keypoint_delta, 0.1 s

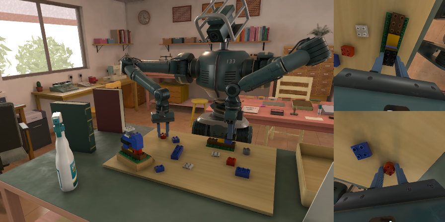R -30 440 1023, 0 100 0, -98 0 -21, 31. L 277 394 897, 0 100 0, 46 0 89, 31. Base. Camera 474, -1 29 96, 100 3 0

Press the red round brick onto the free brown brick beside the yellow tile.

R506479498469500493529500505 L500500500509500517492500483 B500500500
